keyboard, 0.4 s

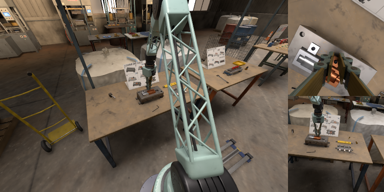R 51 663 878, 0 100 0, 66 0 75, 14. Base. Camera 775, 0 67 75, 100 0 0

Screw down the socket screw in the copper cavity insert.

> d1 w2 e10 x14
